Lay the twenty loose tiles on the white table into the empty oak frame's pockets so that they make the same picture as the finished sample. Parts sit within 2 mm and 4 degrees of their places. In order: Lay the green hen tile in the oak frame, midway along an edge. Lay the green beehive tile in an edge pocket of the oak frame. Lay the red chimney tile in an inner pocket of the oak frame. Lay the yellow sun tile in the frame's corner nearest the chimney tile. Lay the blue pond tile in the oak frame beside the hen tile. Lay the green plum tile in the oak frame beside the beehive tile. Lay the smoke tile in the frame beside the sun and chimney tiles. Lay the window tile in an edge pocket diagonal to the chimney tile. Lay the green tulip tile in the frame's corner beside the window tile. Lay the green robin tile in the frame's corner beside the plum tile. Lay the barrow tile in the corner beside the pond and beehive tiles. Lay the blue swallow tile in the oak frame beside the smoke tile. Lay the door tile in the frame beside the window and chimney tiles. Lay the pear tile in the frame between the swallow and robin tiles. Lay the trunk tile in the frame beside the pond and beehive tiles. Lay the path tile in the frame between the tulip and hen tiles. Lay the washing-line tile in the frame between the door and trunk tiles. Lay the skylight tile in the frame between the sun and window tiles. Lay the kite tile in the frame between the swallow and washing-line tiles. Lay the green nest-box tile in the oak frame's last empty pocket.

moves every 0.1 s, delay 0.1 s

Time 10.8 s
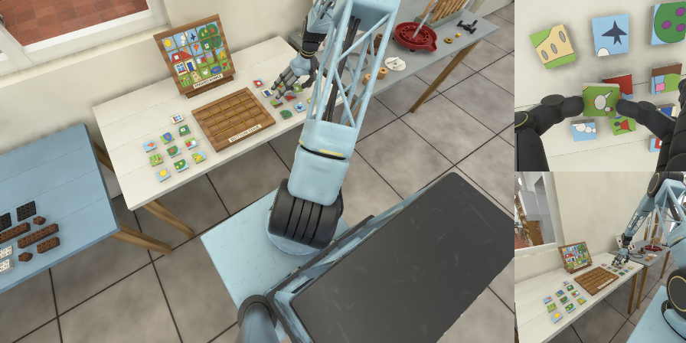C563 R545694452494600502402494479039t500467658i530610668m500530660r470610668e549542370

R452498460501528502500
R451500460501527502500r500501499
R452500461501527501500
R454500462501526501500i500501499
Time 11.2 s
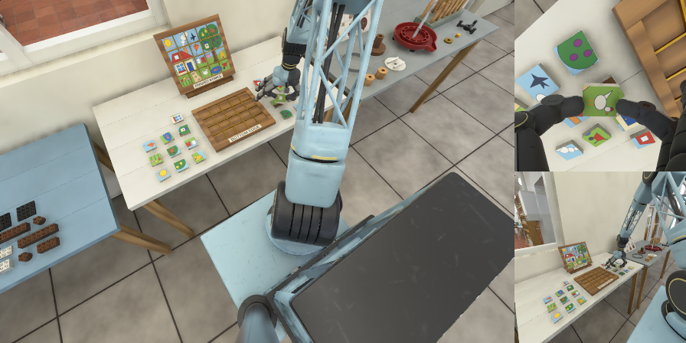C563 R524694435493600507402492520039t500467658i530612667m500530660r470612667e534532362

R457500465501524501500
R460499467501522500500
R462500470501521500500e466490481
R463500471501520500500e473492482
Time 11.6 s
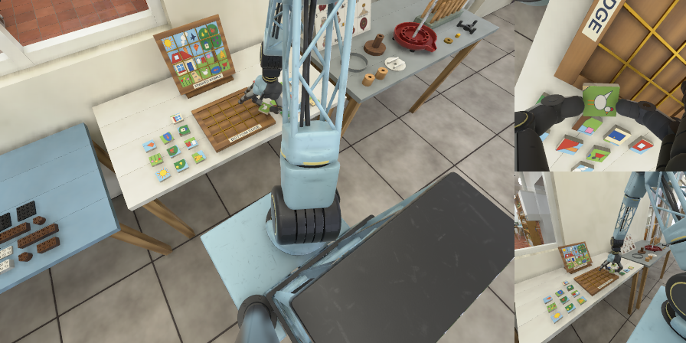C563 R507694422496599512415490551039t500467658i530613666m500530660r470612666e518526354

R465500471501520500500e474492483
R466500472501519500500e471493484
R468500474501518499500e470495484
R470501476501517499500e469496484
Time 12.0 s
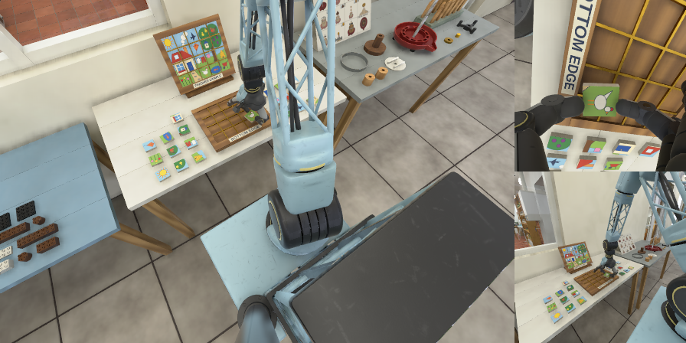C563 R495694411499599515430489571039t500467658i530613666m500530660r470612666e509524349

R473501479501515500500e470498484
R478501482501512500500e473499486
R486500488501508499500e481499490
R494500495e491500496
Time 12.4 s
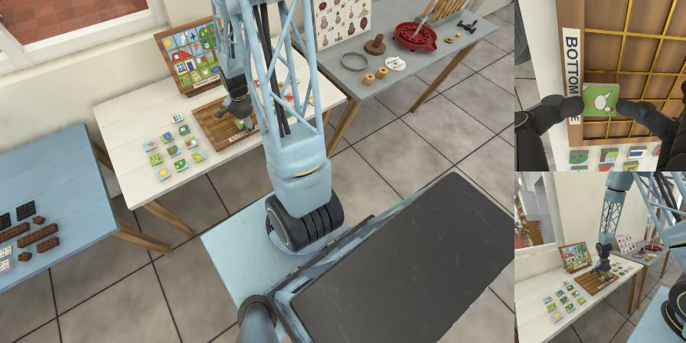C563 R484694403503599516447488584039t500467658i530613666m500530660r470612666e495523341

Re498501499
hold
hold
R500504502498500501500
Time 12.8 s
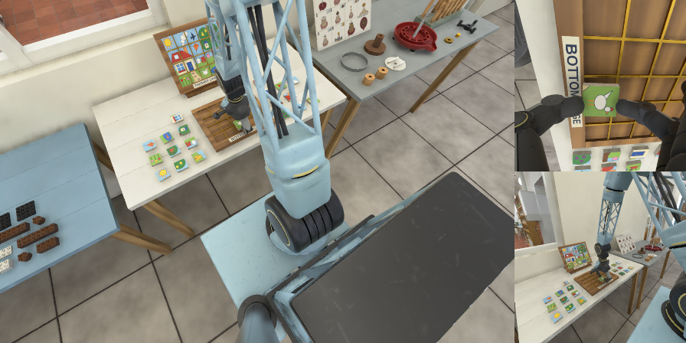C563 R483694403504599516447488584039t500467658i530613666m500530660r470612666e494523341

R500509503497500501500
R501511503497500500500
R500508501
R500505500
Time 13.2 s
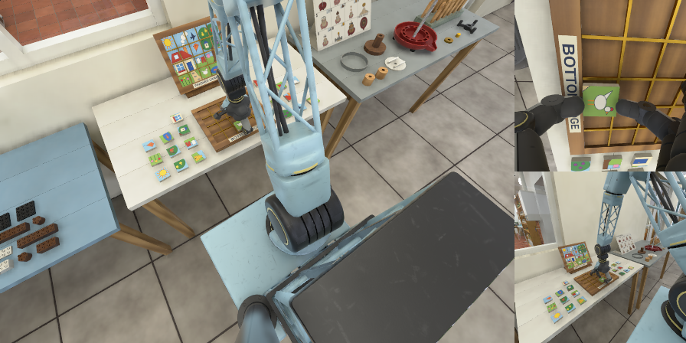C563 R483697403503599513447491584039t500467658i530613666m500530660r470612666e495525345

R500504500
R500502498
R499501497
R500501498499500503500
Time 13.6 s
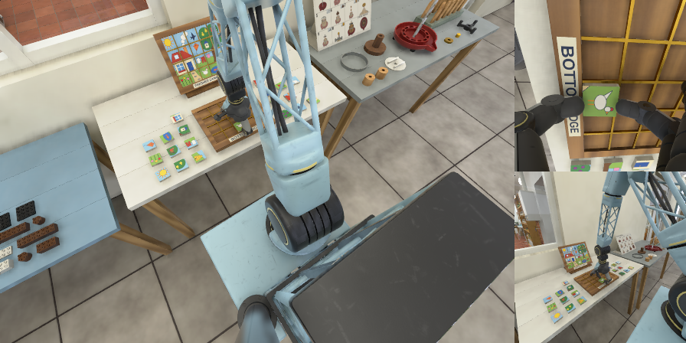C563 R483699403503599513447491585039t500468658i530613666m500530660r470612666e494526347

R501503500497500505500m500498499e522501512
R502502501497500505500t500501500m500499500
R501501501498499504500t500499500m500500499
Rm500501500
